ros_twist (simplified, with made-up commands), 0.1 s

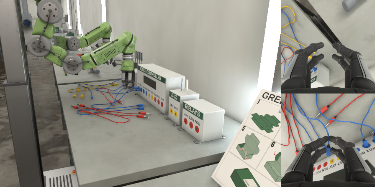R 445 -230 105, 0 -1 -100, 54 84 0, 0, tips 18 -5 148, 18 8 148, -18 12 146, -18 -11 146. L 468 368 145, 0 0 -100, 67 74 0, 22, tips 18 19 147, 18 -19 147, -18 -19 147, -18 19 147. Base. Camera 48 -1462 454, 34 89 -29, 93 -36 0

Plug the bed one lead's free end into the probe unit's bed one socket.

right_twist: {linear: {x: -0.001, y: 0.212, z: -0.003}, angular: {x: 0.01, y: 0.00, z: 0.35}}
right_gripper: {position: 0.000}
right_thumb: {thumb_x: 0.000, thumb_y: 0.000, thumb_z: 0.000}
right_index: {index_x: 0.000, index_y: 0.000, index_z: 0.000}
right_middle: {middle_x: 0.000, middle_y: 0.000, middle_z: 0.000}
right_ring: {ring_x: 0.000, ring_y: 0.000, ring_z: 0.000}
left_twist: {linear: {x: 0.000, y: 0.000, z: 0.000}, angular: {x: 0.00, y: 0.00, z: 0.00}}
left_gripper: {position: 0.021}
left_thumb: {thumb_x: 0.000, thumb_y: 0.000, thumb_z: 0.000}
left_index: {index_x: 0.000, index_y: 0.000, index_z: 0.000}
left_middle: {middle_x: 0.000, middle_y: 0.000, middle_z: 0.000}
left_ring: {ring_x: 0.000, ring_y: 0.000, ring_z: 0.000}
cmd_vel: {linear: {x: 0.000, y: 0.000}, angular: {z: 0.00}}
